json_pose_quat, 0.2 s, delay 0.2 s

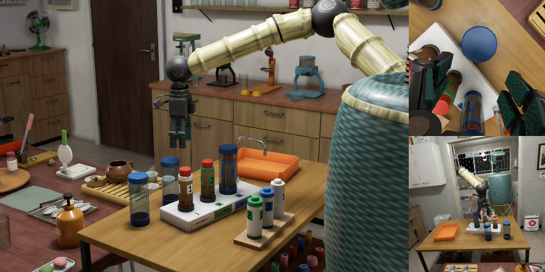R 827 5 1117, 0 0 -100, 66 -75 0, 72. Base. Camera -454 936 1616, 74 -60 -29, -63 -78 -1
{"arm": {"position": [0.827, 0.005, 1.117], "rotation": [0.000, 0.937, 0.350, 0.001], "gripper": 0.072}, "base": [0.000, 0.000, 0.000]}

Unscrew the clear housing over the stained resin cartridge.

{"arm": {"position": [0.793, -0.040, 1.125], "rotation": [-0.001, 1.000, -0.021, -0.004]}}
